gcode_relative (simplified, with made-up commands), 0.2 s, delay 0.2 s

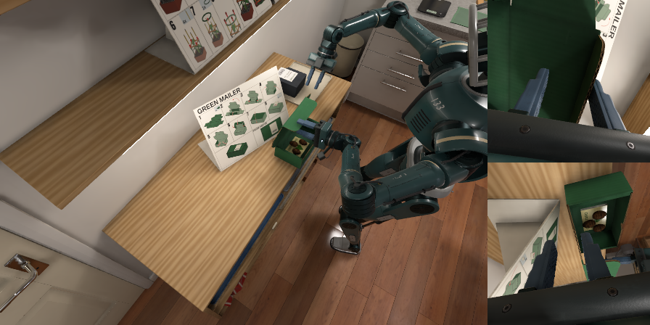R 507 -150 1053, 13 49 -86, -96 27 1, 31. L 506 80 1026, 95 -28 -15, 15 -4 99, 48. Base. Camera 496 814 1863, 17 -50 -85, -95 -32 0

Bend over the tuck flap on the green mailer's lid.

T2 G91 G1 X5.2 Y-1.4 Z-7.5 A0.1 B2.0 C0.0 S42.0
